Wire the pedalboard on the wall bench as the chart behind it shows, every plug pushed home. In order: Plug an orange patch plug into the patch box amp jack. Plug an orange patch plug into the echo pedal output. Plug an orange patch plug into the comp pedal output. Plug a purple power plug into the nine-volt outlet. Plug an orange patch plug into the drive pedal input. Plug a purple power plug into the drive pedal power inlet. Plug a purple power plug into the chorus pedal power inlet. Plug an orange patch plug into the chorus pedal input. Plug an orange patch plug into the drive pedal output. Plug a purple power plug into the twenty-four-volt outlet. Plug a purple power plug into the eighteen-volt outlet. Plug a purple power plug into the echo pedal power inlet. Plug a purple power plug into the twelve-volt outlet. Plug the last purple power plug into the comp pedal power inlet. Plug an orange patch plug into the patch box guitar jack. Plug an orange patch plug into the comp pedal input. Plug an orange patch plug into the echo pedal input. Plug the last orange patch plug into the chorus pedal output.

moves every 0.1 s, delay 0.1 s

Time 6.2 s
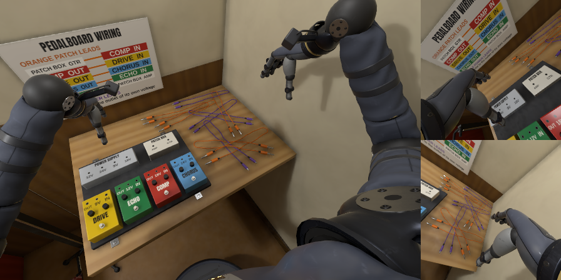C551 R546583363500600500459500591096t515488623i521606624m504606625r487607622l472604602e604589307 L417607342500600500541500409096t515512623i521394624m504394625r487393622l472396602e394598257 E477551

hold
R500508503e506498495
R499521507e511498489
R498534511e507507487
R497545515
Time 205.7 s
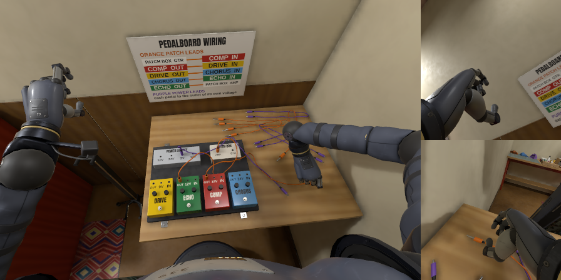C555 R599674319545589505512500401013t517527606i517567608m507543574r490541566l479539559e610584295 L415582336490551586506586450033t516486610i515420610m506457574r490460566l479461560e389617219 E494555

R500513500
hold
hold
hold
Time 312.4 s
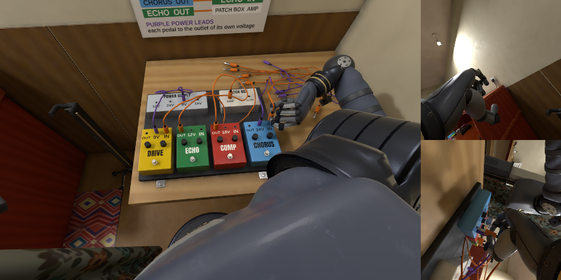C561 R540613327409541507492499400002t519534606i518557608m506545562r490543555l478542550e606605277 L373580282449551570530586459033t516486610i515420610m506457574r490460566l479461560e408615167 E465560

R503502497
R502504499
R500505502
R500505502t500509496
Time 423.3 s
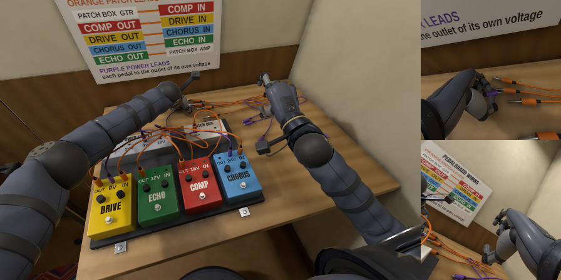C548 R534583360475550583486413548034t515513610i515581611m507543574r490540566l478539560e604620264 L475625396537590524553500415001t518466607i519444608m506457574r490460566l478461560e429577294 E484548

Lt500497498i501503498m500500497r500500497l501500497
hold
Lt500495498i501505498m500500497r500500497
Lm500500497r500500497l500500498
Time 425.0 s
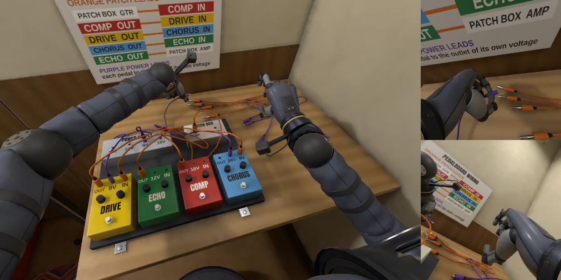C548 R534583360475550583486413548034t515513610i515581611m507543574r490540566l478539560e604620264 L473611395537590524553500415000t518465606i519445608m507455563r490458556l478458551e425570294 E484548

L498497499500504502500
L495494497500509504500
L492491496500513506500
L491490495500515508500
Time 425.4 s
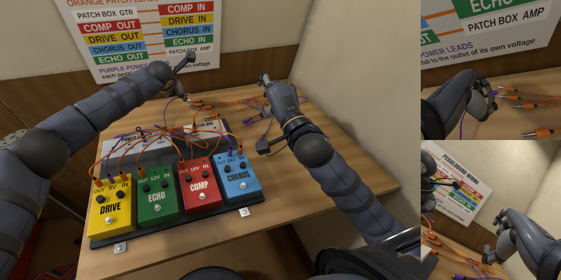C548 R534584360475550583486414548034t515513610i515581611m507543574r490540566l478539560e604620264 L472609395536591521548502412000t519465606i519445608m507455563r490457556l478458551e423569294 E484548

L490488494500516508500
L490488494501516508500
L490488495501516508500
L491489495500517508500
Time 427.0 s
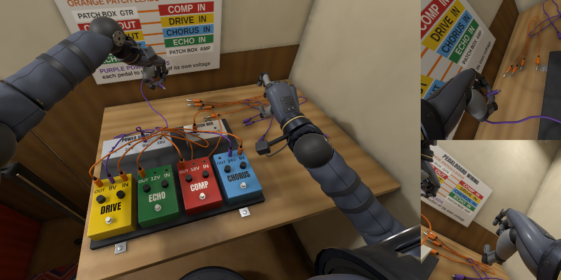C548 R534584360475550583486414548034t515513610i515581611m507543574r490540566l478539560e604620264 L455591384497600506451504413000t519465606i519445608m507455563r490457556l478458551e410558290 E484548

L491493489505517506500t499491495e484499492
L492494488506516504500e482501491
L492496487507516503500e480503489
L492497486507516503500e480506487
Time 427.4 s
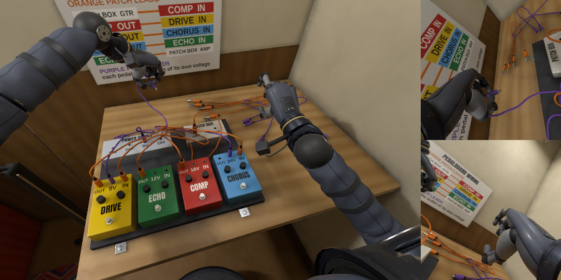C548 R534584360475550583486413548034t515513610i515581611m507543574r490540566l478539560e604620264 L451588380491598515430504429000t518465606i519445608m507455563r490457556l478458551e404557287 E484548

L492497486507516503500
L492497486508516503500
L492496487508516503500
L492497487507516503500
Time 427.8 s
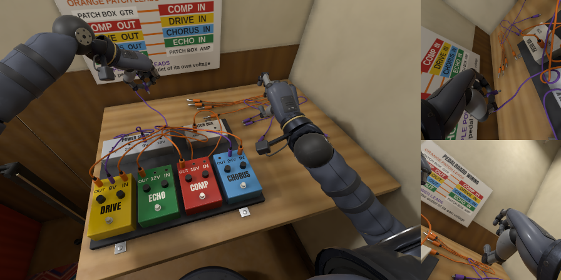C548 R534584360475550583486414548034t515513610i515581611m507543574r490540566l478539560e604620264 L447586374491595529415508449000t518465606i519445608m507455563r490457556l478458551e396560281 E484548

L492497487507516503500
L492497487507516503500
L491497486507516503500
L491496486508517503500
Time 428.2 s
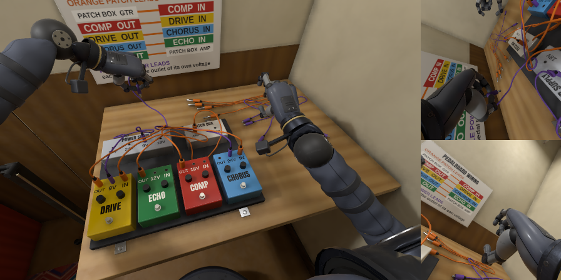C548 R534584360475550583486414548034t515513610i515581611m507543574r490540566l478539560e604620264 L444585369495591542404508472000t518465606i519445608m507455563r490457556l478458551e390563277 E484548

L492497487508517503500
L492497487507516502500
L492497487507516502500
L492498486507516502500e492504491
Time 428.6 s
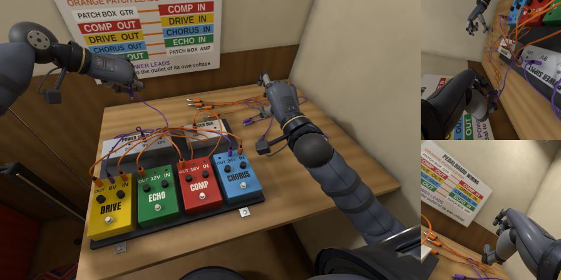C548 R534584360475550583486414548034t515513610i515581611m507543574r490540566l478539560e604620264 L441583363503585553400505497000t518465606i519445608m507455563r490457556l478458551e386567272 E484548

L494498486507516501500e492504490
L495498485508517499500e493506491
L497499485507517498500
L498499485507516497500
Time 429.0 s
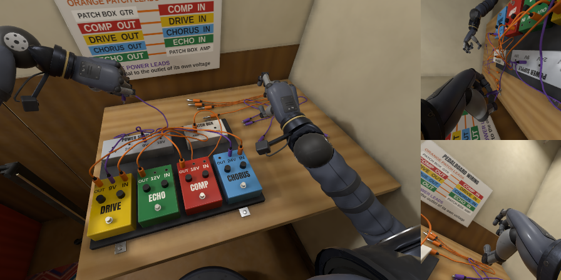C548 R534584360475550583486414548034t515513610i515581611m507543574r490540566l478539560e604620264 L439582357516578560403503523000t518465606i519445608m507455563r490457556l478458551e382569268 E484548

L499500484507516496500t500488493i502511493
L500500484506517495500t500491495i502509495
L500500484506517495500t500488493i501511493
L500501484506516496500t501486492i500513492
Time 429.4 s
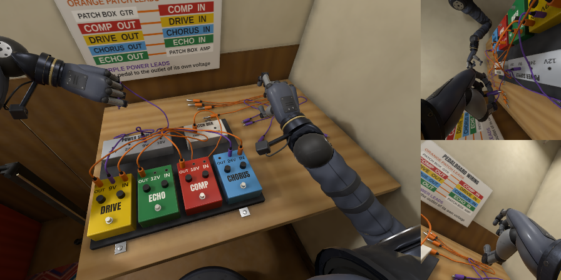C548 R534584360475550583486414548034t515513610i515581611m507543574r490540566l478539560e604620264 L439581350536570562412504547000t518465606i521445608m507455563r490457556l478458551e381574265 E484548

L500500485506516496500t501487492i500512492
L501500485506516495500t502486492
L501502485506516495500t503487493
L500503487506515496500t502492496i502508496m500500499l500499499
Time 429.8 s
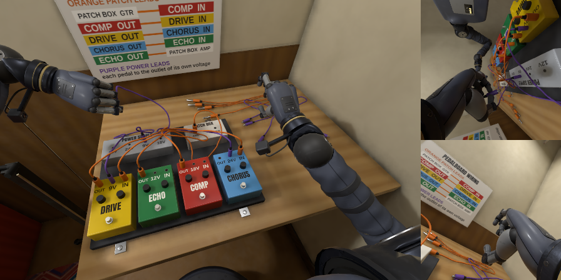C548 R534584360475550583486414548034t515513610i515581611m507543574r490540566l478539560e604620264 L440581343555561557426504567000t517464605i519445607m507455563r490457556l478458551e381578264 E484548

L500502492504510497500e501501501
hold
hold
Li500508495m500500501l500501500
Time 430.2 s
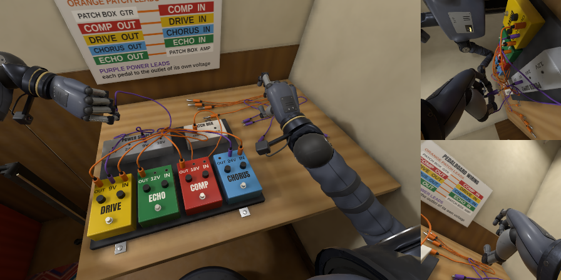C548 R534584360475550583486414548034t515513610i515581611m507543574r490540566l478539560e604620264 L440581339566555551437503578000t518465606i520445608m507455562r490457556l478457550e382579264 E484548

L500501499500501500500
L501508495502507498500
L501516492505513496500
L500525492505516495500
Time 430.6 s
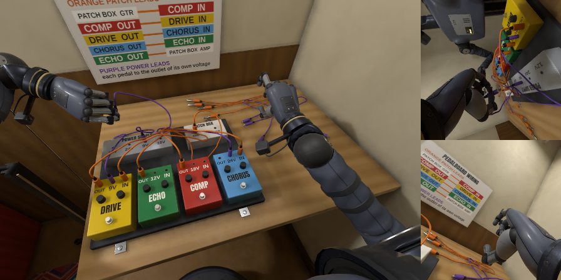C548 R534584360475550583486414548034t515513610i515581611m507543574r490540566l478539560e604620264 L440583338569554549440503580000t518465606i519445608m507455563r490457556l478458550e382580264 E484548

L500530495504515494500
L500530498503513495500
L500525499502509497500
L500514499501505499500t501491495i502509494
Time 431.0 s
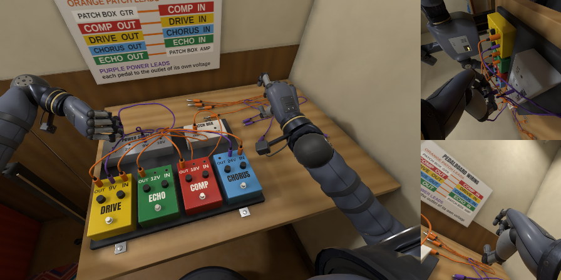C548 R534584360475550583486414548034t515513610i515581611m507543574r490540566l478539560e604620264 L441596335583544534461501592000t518465606i519445608m507455563r490457556l478458550e388587267 E484548

Lt501492496i502508495
L500500500500500500500t500490496i501510495
hold
hold
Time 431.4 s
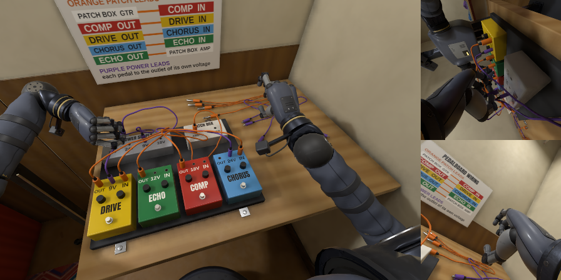C548 R534584360475550583486414548034t515513610i515581611m507543574r490540566l478539560e604620264 L441598335584543532464501593000t518465606i519445608m507455563r490457556l478458550e389588268 E484548

hold
hold
hold
hold
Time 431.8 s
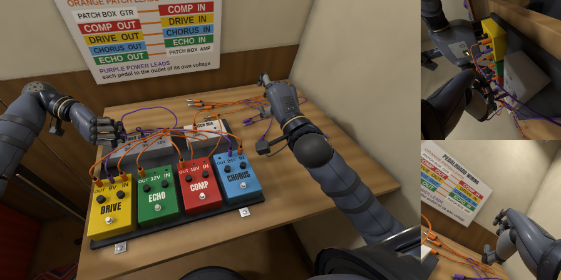C548 R534584360475550583486414548034t515513610i515581611m507543574r490540566l478539560e604620264 L441598335584543532464501593000t517464606i519445609m507455563r490457556l478458550e389588268 E484548

hold
L506506501
L512512502e503504501
L510512501
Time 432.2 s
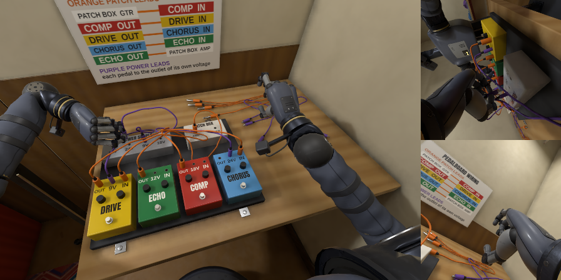C548 R534584360475550583486414548034t515513610i515581611m507543574r490540566l478539560e604620264 L443600336584543533464501593000t517464606i519445609m507455563r490457556l478458550e390589268 E484548

L503508500
L500506500
L499504500
L499502500
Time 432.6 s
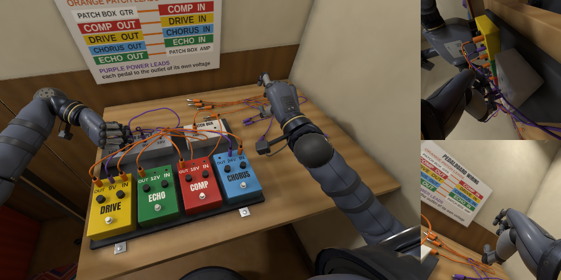C548 R534583360475550583486414548034t515513610i515581611m507543574r490540566l478539560e604620264 L444603336584543533464501593000t517464606i519445609m507455563r490457556l478458550e390589268 E484548

L497501500
L496501500
L496501500
L496501500
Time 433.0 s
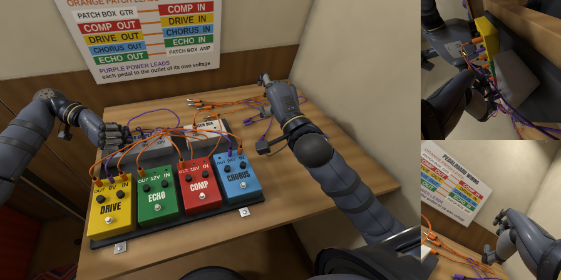C548 R534583360475550583486413548034t515513610i515581611m507543574r490540566l478539560e604620264 L443603336584543532464501593000t517464606i519445609m507455563r490457556l478458550e390589268 E484548

L495501500t502488493i503513492
L495501500t502486492i503514491
L495502499t503484490i504516489
Lt502484491i503515490
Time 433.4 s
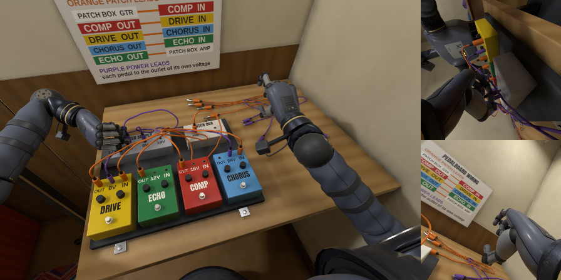C548 R534584360475550583486413548034t515513610i515581611m507543574r490540566l478539560e604620264 L442604336584543533464501593000t517464606i519445609m507455563r490457556l478458550e390589268 E484548

L499502500i503516489
Lt503482489i504518488
Lt503480487i504520485
Lt503479487
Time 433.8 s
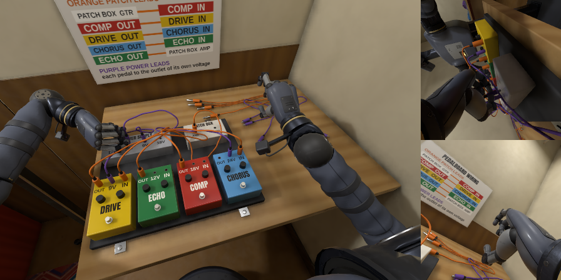C548 R534584360475550583486413548034t515513610i515581611m507543574r490540566l478539560e604620264 L441604336584543533464501593000t517464606i519445609m507455563r490457556l478458550e389589268 E484548

hold
hold
L498502499
L497502498
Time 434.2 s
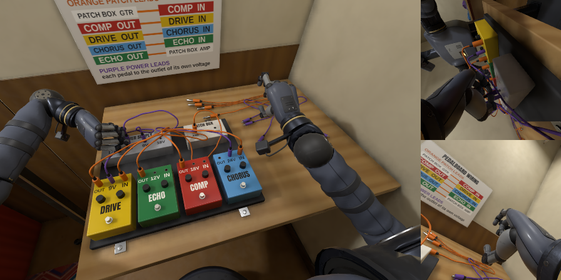C548 R534584360475550583486414548034t515513610i515581611m507543574r490540566l478539560e604620264 L441604336584543533464501593000t517464607i519445609m507455563r490457556l478458550e389589268 E484548

L497504500
L497505501
L497507502t504479486i505521484
L497508502
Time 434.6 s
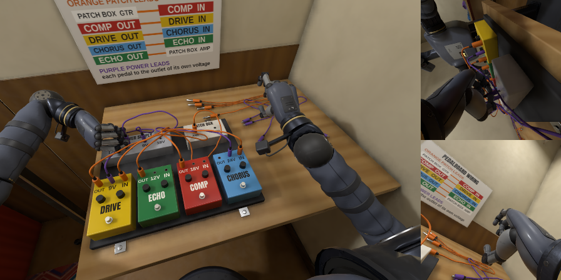C548 R534583360475550583486413548034t515513610i515581611m507543574r490540566l478539560e603620264 L441604336585542532464501593000t516463606i519445609m507455563r490457556l478458550e390590268 E484548

L497509502
L497509502
L497509502
hold
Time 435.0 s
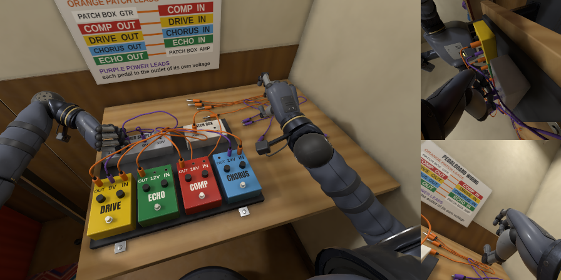C548 R533583360475550583486413548034t515513610i515581611m507543574r490540566l478539560e603620264 L440605336585542532464501593000t516463606i518444609m507455563r490457556l478458550e390590269 E484548

hold
L498499502t504480487l500500501
L498494502t503489495i503512491m500501502r500501502l501500501
L498494502t500507501i499492499m500502507r500502506l501502505
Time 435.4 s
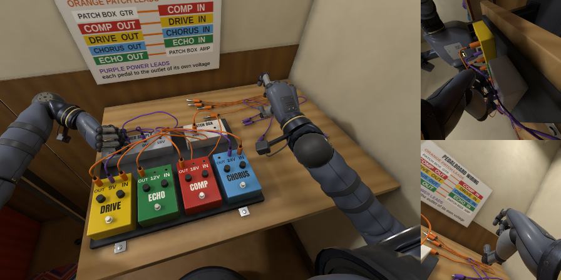C548 R534583360475550583486413548034t515513610i515581611m507543574r490540566l478539560e603620264 L440606336584543532464501593000t516463607i518444609m507455563r490457556l478458550e390590268 E484548

L498495501t496522503i497479501m500500508r500501506l501502507
Lt497523503i497476501m500501509r500502508
L499498499i497480501r500501505l501501504
L493498497t500507500i498488500r500501503
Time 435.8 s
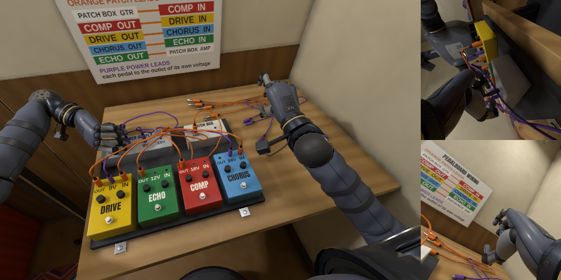C548 R534583360475550583486413548034t515513610i515581611m507543574r490540566l478539560e604620264 L440604336584543533464501593028t515483610i516423610m507456572r490459564l478461558e390589268 E484548

L485495494500500501500i499494500r500500501l500500502
L482487493499500504500r500500501l500500501e489488495
L484480494497500509500e489480499
L489476496495500513500i500502500
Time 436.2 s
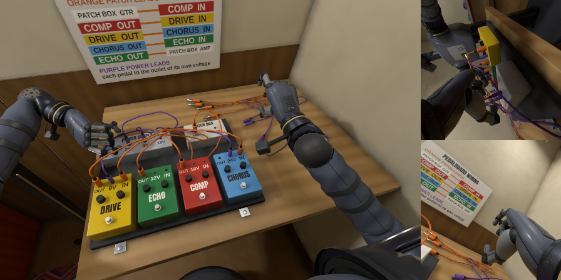C548 R534583360475550583486414548034t515513610i515581611m507543574r490540566l478539560e604620264 L435602334583545532464501593036t515487610i515415610m507457574r490460566l478461559e387587266 E484548

L494474497494500515500i500504500
L497475498494500515500
L498477499494500515500i500503500
L499478500494500516500e503472511
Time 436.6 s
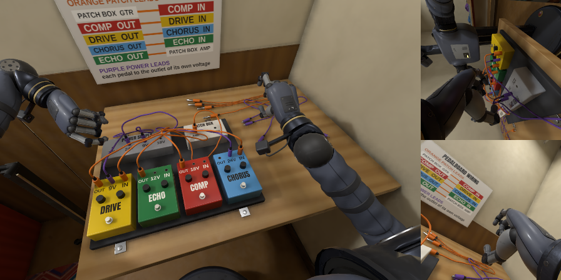C548 R534584360475550583486414548034t515513610i515581611m507543574r490540566l478539560e604620264 L431590332570566527463501593034t515487610i515419610m507457574r490460566l479461560e386575270 E484548

L500479500494500516500e502465510
L500480500494500516500e502458508
Re500500499 L500480500495500515500e504455507
L500480500495500515500e507452506
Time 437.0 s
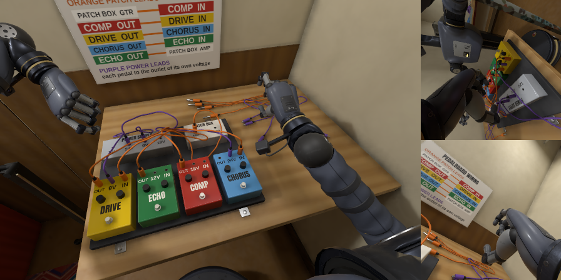C548 R534583360475550583486413548034t515513610i515581611m507543574r490540566l478539560e604620264 L430583332554582521463500593034t515487610i515420610m507457574r490460566l479461560e386562273 E484548

L500481500494500515500e512452506
L500484499495500512500e513459506
L500488499497500509500e510472502
L499494500499500505500e506485501
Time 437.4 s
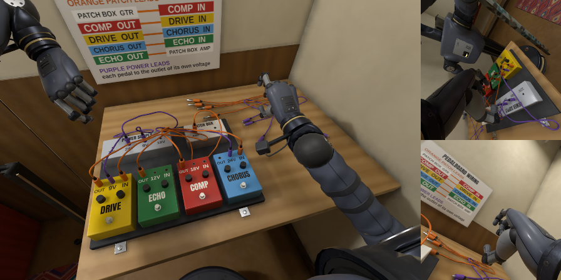C548 R534584360475550583486414548034t515513610i515581611m507543574r490540566l478539560e603620264 L429575332534593513463500593034t515487610i515420610m507457574r490460566l479461560e391540276 E484548

hold
hold
hold
hold
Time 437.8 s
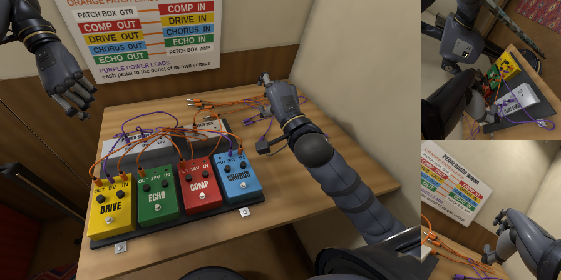C548 R534583360475550583486414548034t515513610i515581611m507543574r490540566l478539560e604620264 L429574332531594513463500593034t515487610i515420610m507457574r490460566l479461560e392539276 E484548

Le501495500
Le501491498
Le502489499
L500500499499498500500
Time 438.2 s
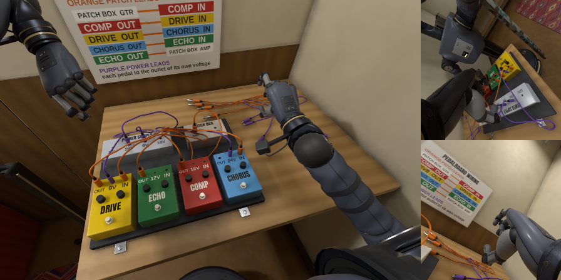C548 R534584360475550583486414548034t515513610i515581611m507543574r490540566l478539560e604620264 L429574332531594513463500593034t515487610i515420610m507457574r490460566l479461560e392537276 E484548

L498500499497493499500
L496500498496489498500
L494501498495486497500
L493501497495484497500
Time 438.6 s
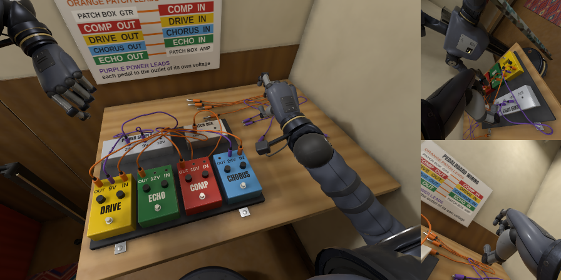C548 R534584360475550583486414548034t515513610i515581611m507543574r490540566l478539560e604620264 L427574331532594512450506586034t515487610i515420610m507457574r490460566l479461560e390537273 E484548

L493501497494483497500
L494501497494483497500
L494501497494483497500
L494501497494483497500e487500484
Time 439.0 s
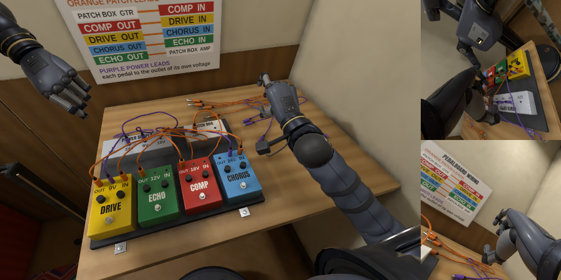C548 R534584360475550583486414548034t515513610i515581611m507543574r490540566l478539560e604620264 L425575330533594512430516570034t515487610i515420610m507457574r490460566l479461560e384539268 E484548

L494501497495483497500e488496485
L494501497495483496500e487499483
L493501497495483496500
L493501497496483495500
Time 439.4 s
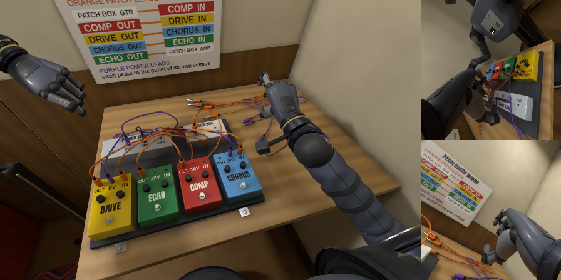C548 R534583360475550583486414548034t515513610i515581611m507543574r490540566l478539560e604620264 L422575329534593513417524551034t515487610i515420610m507457574r490460566l479461560e380538263 E484548

L493501497496483495500
L493501497497483495500
L494501497497483494500
L493501496498483493500e486505475
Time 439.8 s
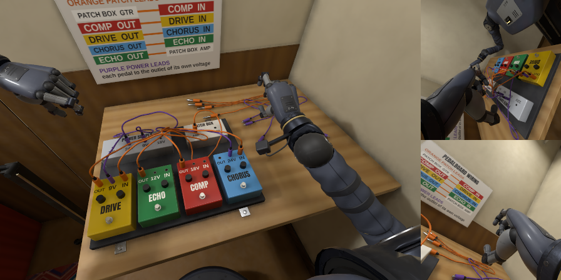C548 R534583360475550583486414548034t515513610i515581611m507543574r490540566l478539560e604620264 L419576328538591517409534523034t515487610i515420610m507457574r490460566l479461560e372542251 E484548

L493501496498483494500e487504473
L493501496498483494500e488506473
L494501497498483494500e490505475
L494501497498483494500
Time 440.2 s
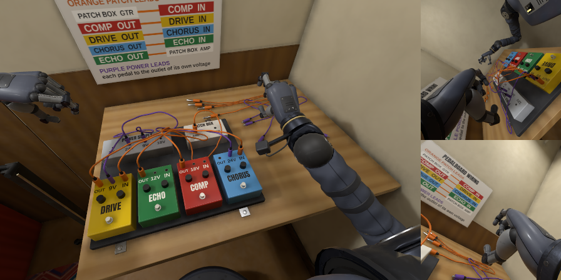C548 R534584360475550583486414548034t515513610i515581611m507543574r490540566l478539560e604620264 L417576327540588524409541501034t515487610i515420610m507457574r490460566l479461560e368544243 E484548

L494501496499483493500
L493501496500483493500
L493501496500483494500
L493501496501483494500
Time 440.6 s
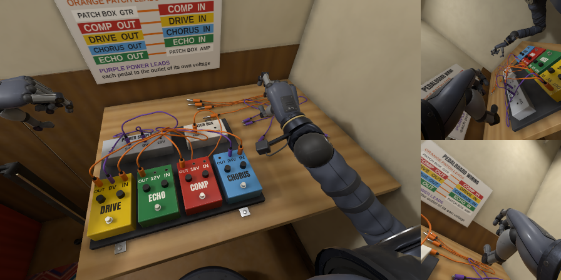C548 R534583360475550583486414548034t515513610i515581611m507543574r490540566l478539560e604620264 L414576325541584535418551474034t515487610i515420610m507457574r490460566l479461560e364547228 E484548

L494502496502483494500
L494502496502483494500
L494501496502483494500
L493501496503483494500
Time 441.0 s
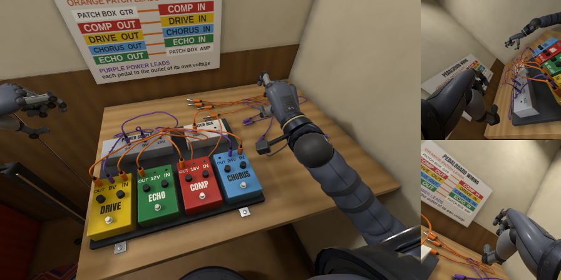C548 R534583360475550583486414548034t515513610i515581611m507543574r490540566l478539560e604620264 L411577324538579547432559456034t515487610i515420610m507457574r490460566l479461560e362551215 E484548

L494501496503483494500
L494501496503483494500
L494502496503483494500
L494502496503483495500
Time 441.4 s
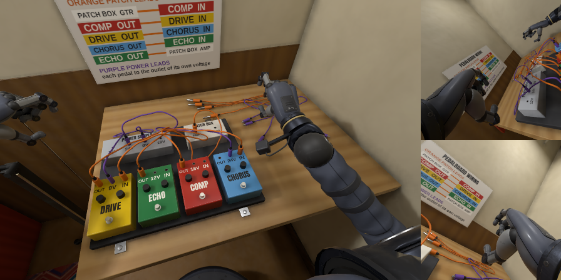C548 R534583360475550583486414548034t515513610i515581611m507543574r490540566l478539560e604620264 L408577323531574560451566443034t515487610i515420610m507457574r490460566l479461560e363555205 E484548

L494502496504483495500
L495502497504485496500
L496502498502490498500
L498499498502493499500
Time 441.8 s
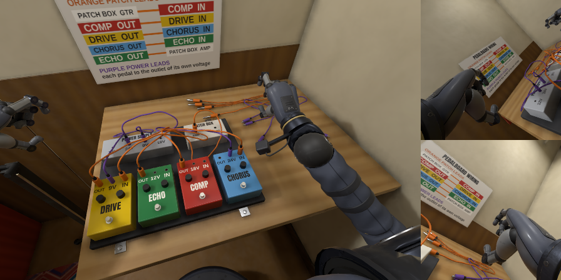C548 R534583360475550583486414548034t515513610i515581611m507543574r490540566l478539560e604620264 L405578322522569569467571438034t515487610i515420610m507457574r490460566l479461560e364557199 E484548

L500497498504494498500
L500497499503494498500
Re500500499 L498502498501492499500e501500496
L496504497502487499500
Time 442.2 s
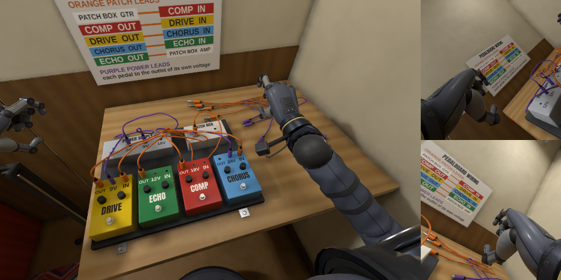C548 R534585360475550583486413548034t515513610i515581611m507543574r490540566l478539560e603622263 L405579322518566573474575439034t515487610i515420610m507457574r490460566l479461560e364558197 E484548

L493504496504483498500
L494501496505483498500
L495502496506483498500
L495502496506483497500
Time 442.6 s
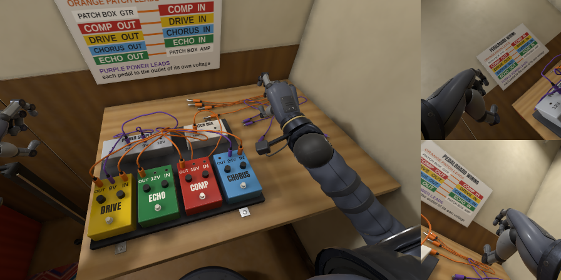C548 R534584360475550583486413548034t515513610i515581611m507543574r490540566l478539560e604620264 L401579320501561580491579440034t515487610i515420610m507457574r490460566l479461560e365559195 E484548

Re500501500 L495503497506483497500e497492516
L494505499506482498500e495488525
L493507499507482499500e495487532
L497514498505488499500e497494528
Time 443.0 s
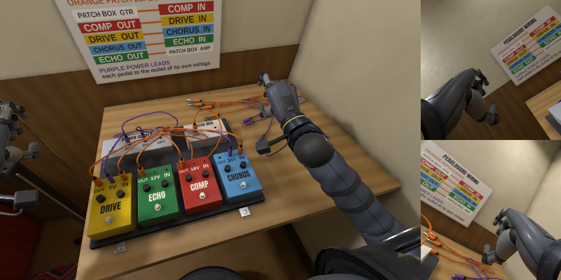C548 R534583360475550583486413548034t515513610i515581611m507543574r490540566l478539560e604620264 L398579319482553583509585448034t515487610i515420610m507457574r490460566l479461560e363555201 E484548

L501515498503493499500e498501522
L501509498e500503512
L500503499
hold
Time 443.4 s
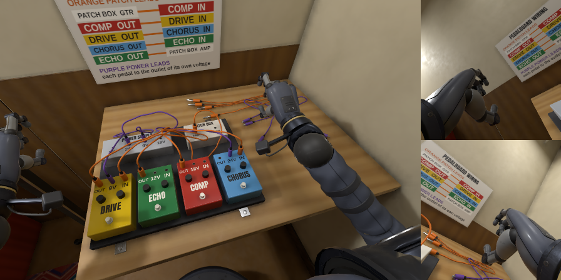C548 R534584360475550583486414548034t515513610i515581611m507543574r490540566l478539560e604620264 L398584318475550583515587452034t515487610i515420610m507457574r490460566l479461560e362555210 E484548

hold
hold
Le500505499
Le500510497
Le500511496
